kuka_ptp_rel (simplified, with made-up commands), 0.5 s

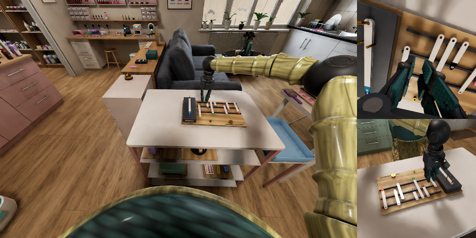R joints 108 15 64 74 -62 -82 -140, 843 21 86, -13 -3 -99, 20 -98 1, 17. Torso joints 466. Camera 129 20 577, 69 18 -70, 26 -97 0

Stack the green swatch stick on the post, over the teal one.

PTP_REL {A1 -1.59, A2 3.50, A3 -1.62, A4 -0.49, A5 -1.54, A6 1.35, A7 -3.95}
